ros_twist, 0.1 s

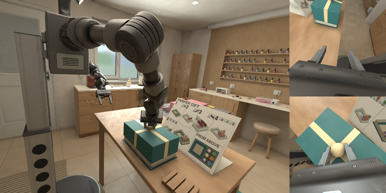R 396 -417 138, 34 46 -82, 81 -59 0, 41. L 297 9 170, -3 -78 -62, -100 3 1, 70. Base. Camera -50 -936 466, 59 78 -22, 80 -59 8

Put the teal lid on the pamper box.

right_twist: {linear: {x: -0.007, y: -0.001, z: -0.017}, angular: {x: 0.00, y: 0.00, z: 0.00}}
right_gripper: {position: 0.031}
left_twist: {linear: {x: 0.000, y: 0.000, z: 0.000}, angular: {x: 0.00, y: 0.00, z: 0.00}}
left_gripper: {position: 0.070}
cmd_vel: {linear: {x: 0.000, y: 0.000}, angular: {z: 0.00}}
